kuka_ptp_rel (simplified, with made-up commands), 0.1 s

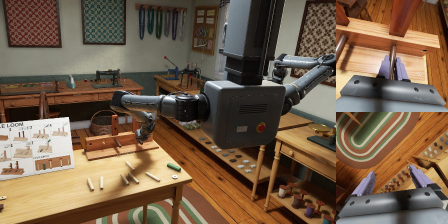R joints 7 123 -5 111 -70 31 -131, 382 -508 382, 14 5 -99, 91 -41 10, 94. L joints 85 47 -121 95 -24 -41 -49, 627 300 82, 70 10 -71, 14 -99 0, 17. Torso joints 692. Base. Camera -929 682 836, 89 -33 -33, -33 -94 6

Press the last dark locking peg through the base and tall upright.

L: PTP_REL {A1 -0.05, A2 -0.22, A3 0.09, A4 -0.49, A5 0.06, A6 0.00, A7 -0.04}
L: GRIP(0.4)
